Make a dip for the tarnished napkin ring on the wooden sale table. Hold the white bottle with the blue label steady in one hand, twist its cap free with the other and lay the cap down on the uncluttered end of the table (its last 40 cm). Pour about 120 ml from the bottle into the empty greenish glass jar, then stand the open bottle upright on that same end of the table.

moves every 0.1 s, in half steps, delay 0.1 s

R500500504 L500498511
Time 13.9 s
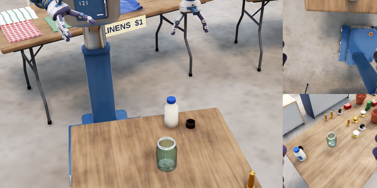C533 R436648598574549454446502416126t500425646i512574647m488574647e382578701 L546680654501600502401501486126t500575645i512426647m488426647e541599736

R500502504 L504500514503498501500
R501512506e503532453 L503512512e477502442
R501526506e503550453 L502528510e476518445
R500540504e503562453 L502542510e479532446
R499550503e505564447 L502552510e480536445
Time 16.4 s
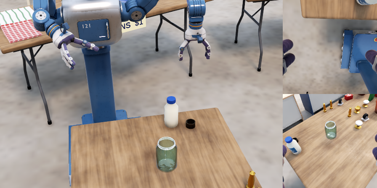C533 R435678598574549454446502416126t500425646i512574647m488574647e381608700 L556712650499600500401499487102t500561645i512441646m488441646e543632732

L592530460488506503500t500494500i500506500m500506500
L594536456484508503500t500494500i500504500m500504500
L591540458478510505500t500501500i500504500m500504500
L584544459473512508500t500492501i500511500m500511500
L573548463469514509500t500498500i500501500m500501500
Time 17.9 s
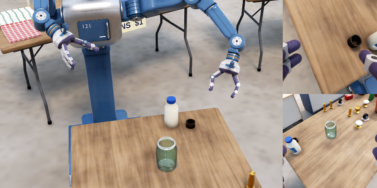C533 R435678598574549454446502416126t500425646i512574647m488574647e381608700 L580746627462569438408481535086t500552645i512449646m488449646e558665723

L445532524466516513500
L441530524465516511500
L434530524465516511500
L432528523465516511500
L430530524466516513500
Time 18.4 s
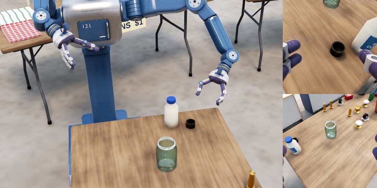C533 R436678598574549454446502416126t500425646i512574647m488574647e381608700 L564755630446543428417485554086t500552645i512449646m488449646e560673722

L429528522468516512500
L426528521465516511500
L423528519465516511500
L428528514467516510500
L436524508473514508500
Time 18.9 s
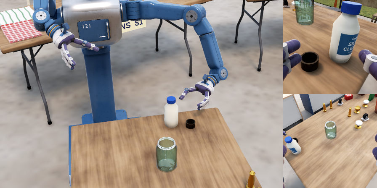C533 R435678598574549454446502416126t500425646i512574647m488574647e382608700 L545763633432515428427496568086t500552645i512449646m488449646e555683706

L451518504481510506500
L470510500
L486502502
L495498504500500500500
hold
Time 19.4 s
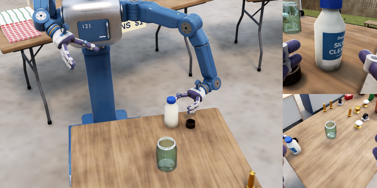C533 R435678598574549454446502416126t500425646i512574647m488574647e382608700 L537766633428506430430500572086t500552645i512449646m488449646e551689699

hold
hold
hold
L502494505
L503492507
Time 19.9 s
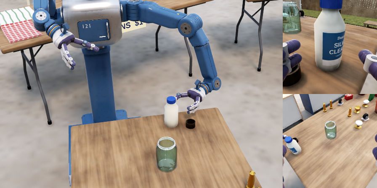C533 R435678598574549454446502416126t500425646i512574647m488574647e382608700 L537766633428506430430500572086t500552645i512449646m488449646e551689699

hold
hold
hold
R493502503502502499500t500511500i500488500m500488500 L493502499
R485506500504504498500t500512500 L484506489
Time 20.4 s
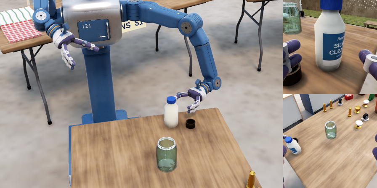C533 R435678598574549454446503416125t500428646i512570647m488570647e381608700 L537766633428506430430500572086t500552645i512449646m488449646e551689699

R474514496508508499500t500511499i500490499m500490499 L470508472
R467520490512512497500t500507499i500490499m500490499 L455510457501500497500t500491500i500506500m500506500
R465524489515518495500t500506500i500489500m500489500 L441512445t500485500i500512500m500512500
R465526489518520496500t500506500i500488500m500488500 L434510439t500488500i500512500m500512500
R470526491520522496500t500506500i500488500m500488500 L436506443i500512500m500512500
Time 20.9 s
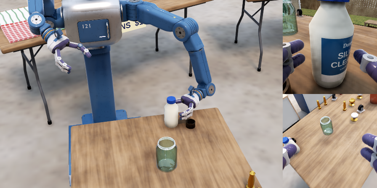C533 R427684595570553451436514424092t500443646i512551647m488551647e374609697 L525770620428507431431500572064t500540645i512459646m488459646e542691688

R476524491520522496500t500507500i500488500m500488500 L447502453t500502500i500512500m500512500
R481524491520524496500t500508500i500489500m500489500 L462500469i500512500m500512500
R483522492520524496500t500509500i500495500m500495500 L478500484i500512500m500512500
R489520494520522496500t500509500i500496500m500496500 L491498495i500512500m500512500
R491518495520522496500t500509500i500498500m500498500 Li500512500m500512500
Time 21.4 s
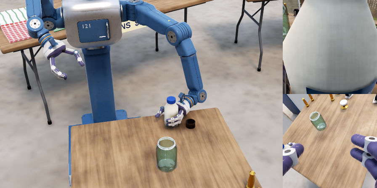C533 R422691591562559448424530443067t500455646i512539647m488539647e373610694 L516770611428507431431500572049t500542645i512476647m488476647e535692682

R494518496520522496500t500499500i500497500m500497500 Lt500494500i500501499m500501499
R496518495520522496500t500508499i500491499m500491499 L501498506t500483498i500506497m500506497
R498516496520522496500t500503500i500498500m500498500 Lt500490500i500504500m500504500
R500516496520522496500t500511499i500495499m500495499 Lt500489500i500502501m500502501
R502516495520522496500t500501500i500504500m500504500 Lt500490501i500502502m500502502
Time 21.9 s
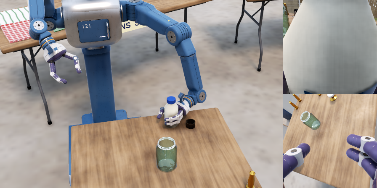C533 R421696589554567448416542466052t500463645i512533646m488533646e377611691 L516770611428507431430500572028t500529645i512484646m488484646e535692682

R503518497520522496500t500499500 Lt500489501
R503516497519522494500 Lt500498499i500503499m500503499
R504516498519522494500 Lt500491496i500510496m500510496
R505516498520520496500 Lt500495497i500507497m500507497
R505514498520520496500 Lt500492497i500507497m500507497
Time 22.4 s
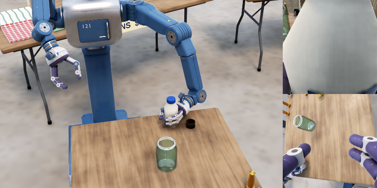C533 R422700587547574452414550492057t500463645i512536646m488536646e383613688 L516770611428507431430500572008t500516643i512491644m488491644e535692682

R506512499515518495500 Lt500495498i500505498m500504498
R505510502512514497500 Lt500492497i500507498m500507498
R503506503508510499500 Lt500494498i500506499m500505499
R503502501505508498500 Lt500495499i500504500m500503500
R502500504504504498500 Lt500497500i500502500m500501501
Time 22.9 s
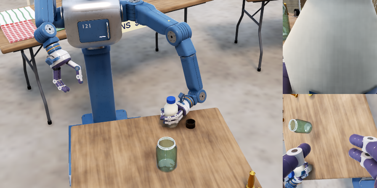C533 R423703586543578454415552508057t500463645i512536646m488536646e386615687 L516770611428507431430500572001t500513642i512494643m488495643e535692682

Lt500498500i500501500m500500501
Lt500499501i500501501m500500501
Lt500497500i500502500m500502500
Lt500488495i500509496m500509496
Lt500481491i500515493m500514493
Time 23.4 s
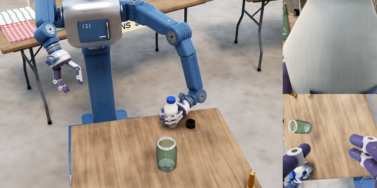C533 R423703586543578455415552509057t500463645i512536646m488536646e386615687 L516770611428507431430500572002t500514643i512494644m488495644e535692682

Lt500482491
Li500512496m500511496
Lt500484493i500510497m500509497
hold
hold
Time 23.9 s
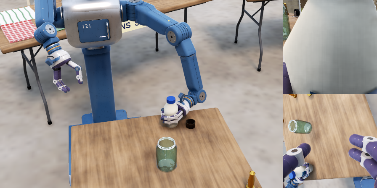C533 R423703586543578455415552508057t500463645i512536646m488536646e386615687 L516770611428507431430500572000t500511641i512498642m488499642e535692682

hold
R501498506
R501498508 L500498504
hold
hold
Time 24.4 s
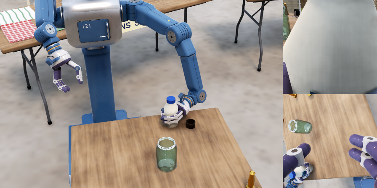C533 R423703586543578455415552508057t500463645i512536646m488536646e386615687 L516770611428507431430500572000t500511641i512498642m488499642e535692682

R501498506
hold
R502500504502500499500 L500494504
R505504502504504498500 L497482503
R509508500507510497500 L488466497499500498500
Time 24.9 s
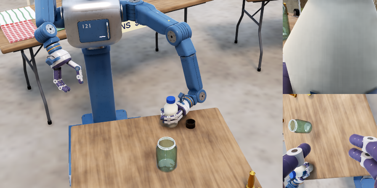C533 R423703586543578455415552510057t500463645i512536646m488536646e387615686 L515770611428507431430500572000t500511641i512498642m488499642e535691682

R513512499515516495500 L470448487499500494500
R516514497522522495500 L450444476500502489500
R516514497525526493500 L429450463497504484500
R515516495525528493500 L413466455498504481500
R515514495525528493500 L409478452498504481500
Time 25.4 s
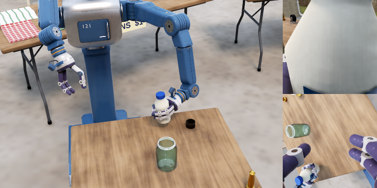C533 R427707584538584462422552537057t500463645i512536646m488536646e391619682 L501759603428513432432508573000t500511641i512498642m488499642e530676678

R514514498525528493500 L407484451498504481500
R514514498525528493500 L407488453496504482500
R514514498527528492500 L405492452497504484500
R513516499527528492500 L405496452498502486500
R513516499525528493500 L405498452498502486500
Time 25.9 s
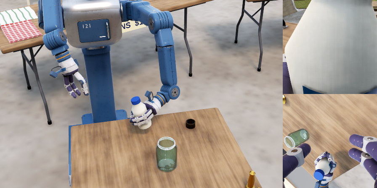C533 R431712582535590474439543566057t500463645i512536646m488536646e394625675 L477757589428522434437519575000t500511641i512498642m488499642e509671668

R513518499525528493500 L403498453498502486500
R515518500527528492500 L403498453499502487500
R515522500526528491500 L403498453500502489500
R513524501525528491500 L406498456499502492500
R514528503524526494500 L413498462499502494500
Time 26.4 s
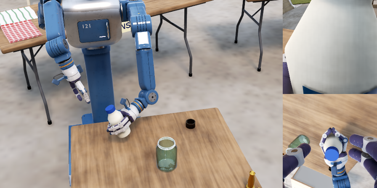C533 R434718581536593487461527588057t500463645i512536646m488536646e395633667 L452758575430529435441527576000t500511641i512498642m488499642e488673663

R514526503520520496500 L431498471500500496500
R512520503514514496500 L451496482498500496500
R507512506507508497500 L471496493
hold
R501498508499500498500
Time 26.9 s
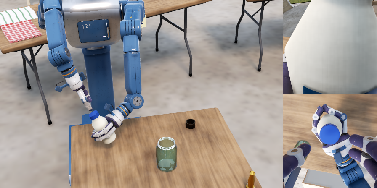C533 R436723580537593494473517595057t500463645i512536646m488536646e395639662 L441759569430530435442529576000t500511641i512498642m488499642e480676662

hold
hold
hold
hold
hold
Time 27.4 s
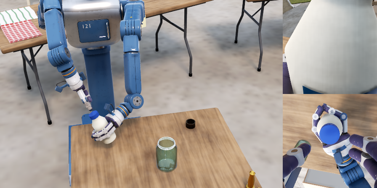C533 R437723580537593493473518595057t500463645i512536646m488536646e395639662 L441759569430530435442529576000t500511641i512498642m488499642e480676663

R501496506
hold
hold
R499498507
Rt500503500i500497500m500497500
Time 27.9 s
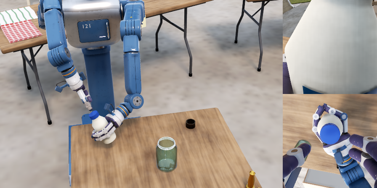C533 R436723580537593493473518595057t500463645i512536646m488536646e395639662 L441759569430530435442529576000t500511641i512498642m488499642e480676662

R502508505t500505500
R507520506t500503500
R512538503500502500500t500506499i500495500m500495500
R518552501t500500501i500499500m500499500
R518548501t500499500
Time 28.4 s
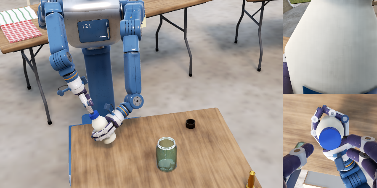C533 R439731579537593493474517595047t500468645i512532646m488532646e397644660 L441759569430530435442529576000t500511641i512498642m488499642e480676662

R513532505
R508514508t500499500
hold
R500496509
Rt500505500i500496500m500496500
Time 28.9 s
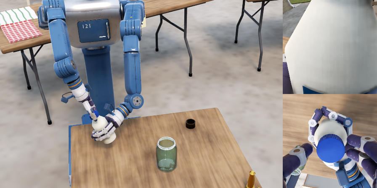C533 R441736578537593493474517595050t500466646i512533646m488533646e398647659 L441759569430530435442529576000t500511641i512498642m488499642e480676663

hold
Rt500505500i500495500m500495500
Rt500505500i500496500m500496500
Rt500505500i500496500m500496500
Rt500505500i500496500m500496500
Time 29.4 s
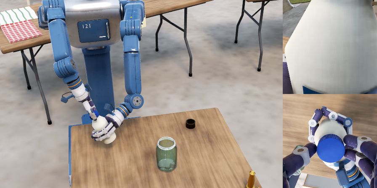C533 R440736578537593493474517595036t500473646i512527646m488527646e398647659 L441759569430530435442529576000t500511641i512498642m488499642e480676662

Rt500501500i500496500m500496500
Ri500496500m500501500
Rt500510497i500494499m500494499
Rt500521492i500488496m500486496 L497494508502500499500
Rt500524491i500485495m500483495
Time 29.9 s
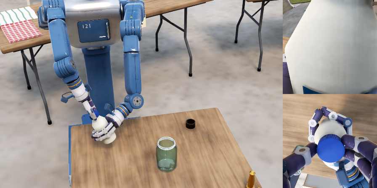C533 R440736578537593493474517595032t500476645i512524646m488525646e398647659 L441759569430531435442529576000t500511641i512498642m488499642e480676663

Rt500520493i500486496m500485496
Rt500520493i500486496m500484496
Rt500521492i500485495m500484495
Rm500483495
Rt500522492i500484495
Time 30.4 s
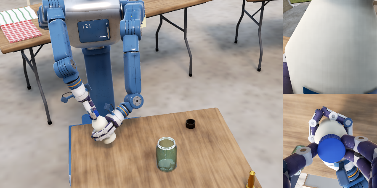C533 R440736578537593493474517595031t500476645i512524646m488525646e398647659 L441759569430531435442529576000t500511641i512499642m488499642e480676663

R500498509496494500500t500523491m500482494
R500498509493486499500
R501498508491478500500t500525490i500482494m500481494
R501498508490474502500t500527488i500480493m500479493
R500496509486468504500
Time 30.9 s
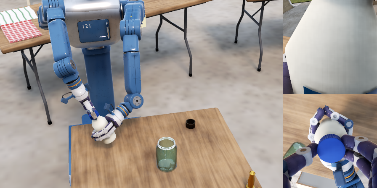C533 R440736578537593493461522589030t500477645i512524646m488524646e398647659 L441759569431531434441529575000t500511641i512499642m488499642e480676663

R500496509484460503500
R500496509477446503500 L496494511503504501500
R500498509471432504500
R500496509466414506500
R499496507462402508500
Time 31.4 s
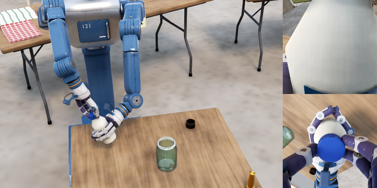C533 R440736578537593493423535554030t500477645i512524646m488523646e398646659 L441759569432531434441530575000t500511641i512499642m488499642e480676663

R501498506458396508500
R500498509458396508500
R500498509458398508500
R499498507460400509500
R499498507460398509500
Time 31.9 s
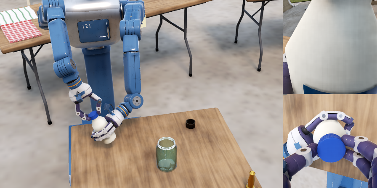C533 R441735578537592493414531459030t500477645i512524646m488524646e398646659 L441759569431531435442529576000t500511641i512499642m488499642e480676663

R501498506458398510500
R501498506458400508500
R501498506459400507500 L498494510
R499498507458398508500
R499500507458398510500
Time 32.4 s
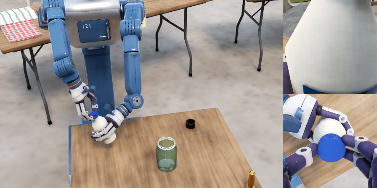C533 R440735579538592493483500402030t500477645i512524646m488524646e398646659 L441759569430531435442528576000t500511641i512499642m488499642e480676662

R501498506458398510500
R501498506459400507500
R501498506458400508500
R501498506458400508500
R503498507459400507500
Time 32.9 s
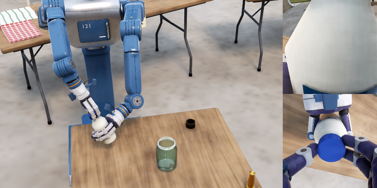C533 R440735578537593492566468432030t500477645i512524646m488524646e398646659 L441759569430531435442528576000t500511641i512498642m488499642e480676662

R503500507460398509500
R501500506458398510500 Lm500508497
R501500508458398510500
R501498508459398507500
R501500508460398509500
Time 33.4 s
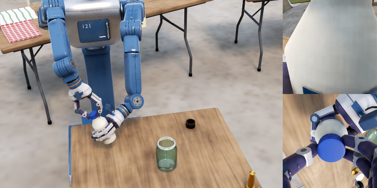C533 R440735578538592493591465523030t500477645i512524646m488524646e398646659 L441759569430530435442528576000t500511641i512498642m488499642e480677662

R501500508458400510500
R501500508460402509500
R503500507464412507500
R501500508470430507500
R500494509482458504500
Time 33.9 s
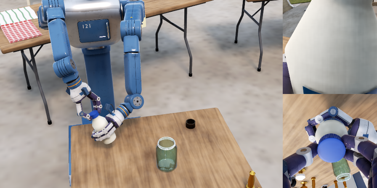C533 R440735578537593493544490589030t500477645i512524646m488524646e398646659 L441759569430530435442528576000t500511641i512499642m488499642e480677662

R496486511
R491474510
R485462511
R485458511
R485460511t500526490i500479493m500479492
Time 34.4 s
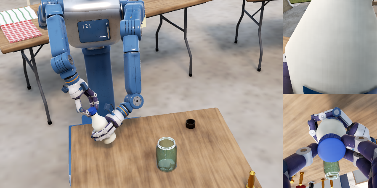C533 R438729579537593492537493592030t500477645i512524646m488524646e396642661 L441759569430531435442529576000t500511641i512499642m488499642e480676662

R491474508
hold
hold
hold
R500508511 L499496507502498504500
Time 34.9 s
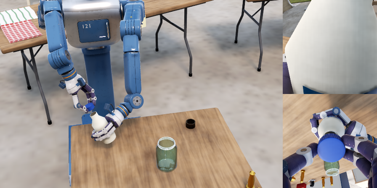C533 R436726579537593493538493592030t500477645i512524646m488524646e395640662 L441759569430531435442528576000t500511641i512499642m488499642e480676663

R499522512501498502500 L501498506501496508500
R496544515501498506500 L506498504503492516500
R495564518500498511500 L513498501503488523500
R492586521503498516500 L520494496504484529500
R492594521505498522500 L524492494506482533500
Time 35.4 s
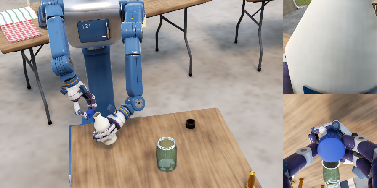C533 R435740581530595494537494593030t500477645i512524646m488524646e398645659 L444759568432521430432517571000t500511641i512499642m488499642e482680662

R493600523504498524500 L527488492508482534500
R493598523503498527500 L530486493510482533500
R493600523503498527500 L534486492510480533500
R494596520504498524500 L535486491511480530500
R495590519504498520500 L538484488513482529500
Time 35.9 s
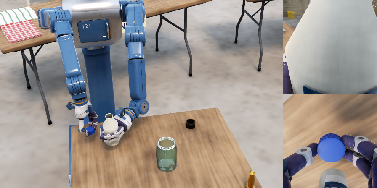C533 R432767585507600499536498593030t500477645i512524646m488524646e405663654 L453756563441509420419489558000t500511641i512499642m488499642e485684662

R493578518502498514500 L542484486514482531500t500483492m500507498
R495556518 L548482485514482531500
R497534514t500520493i500484495m500484495 L552480484515482530500
R499512512500500500500t500507498i500494499m500494499 L557478481517482528500
R499502512t500499500i500501500m500501500 L556480482514486522500i500509497m500509497
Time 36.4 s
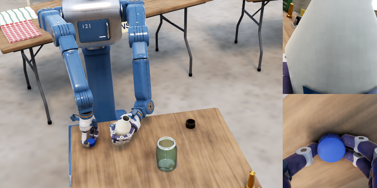C533 R432780586500600500536500593031t500476645i512524646m488524646e406674652 L467752557453505412418459541000t500511641i512499642m488498642e489684662

Rt500497500i500503500m500503500 L546484486511490515500
Rt500496500i500505500m500505500 L530488493507494510500
Rt500489500i500510500m500510500 L513490501
Rt500488500i500511500m500511500
Rt500489500i500511500m500511500
